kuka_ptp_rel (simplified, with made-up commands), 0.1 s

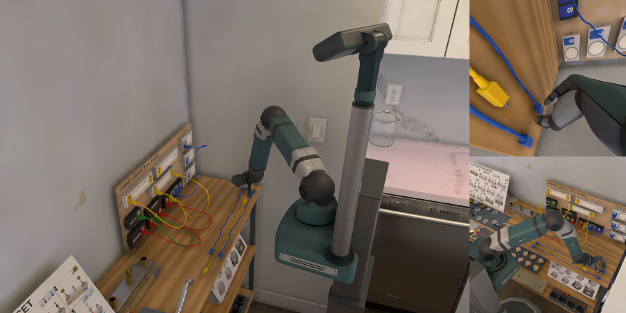R joints 43 61 101 -36 -51, 512 -437 873, -1 -63 -78, 100 -7 4, 15, tips 15 26 124, 15 68 126, 7 43 74. Torso joints 752. Camera -151 1131 1940, 36 -81 -47, -91 -41 0

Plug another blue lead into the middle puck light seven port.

PTP_REL {A1 -0.02, A2 0.55, A3 -0.36, A4 -0.18, A5 0.01}
GRIP(14.8)
